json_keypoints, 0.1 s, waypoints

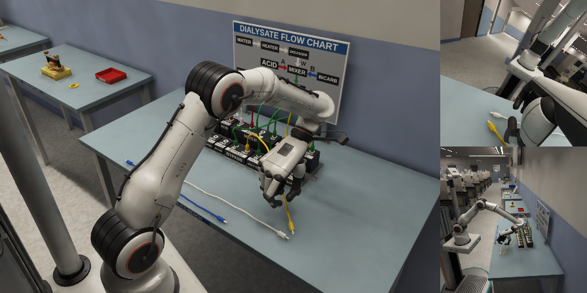R 516 18 92, -12 -13 -98, -99 -4 13, 9, tips 24 45 155, 25 89 156, 9 62 106, -14 58 94, -30 55 85. Base. Camera -34 -521 836, 44 69 -57, 82 -56 -5
{"arm": {"points": [530.5, 33.8, 210.5, 530.4, 18.8, 90.6, 501.7, 17.8, 94.2], "thumb": [24.1, 45.1, 154.5], "index": [25.0, 88.7, 156.3], "middle": [8.8, 61.9, 105.8], "ring": [-13.9, 57.6, 93.8], "little": [-30.1, 55.3, 84.9]}, "base": [0.0, 0.0, 0.000]}

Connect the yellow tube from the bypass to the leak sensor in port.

{"arm": {"points": [541.5, 16.2, 189.8, 550.2, 7.5, 69.6, 521.9, 11.8, 70.6], "thumb": [24.3, 44.4, 154.4], "index": [24.5, 88.0, 156.9], "middle": [8.6, 62.8, 106.1], "ring": [-13.9, 57.6, 93.3], "little": [-29.7, 55.2, 84.9]}, "base": [0.2, -0.3, 0.000]}
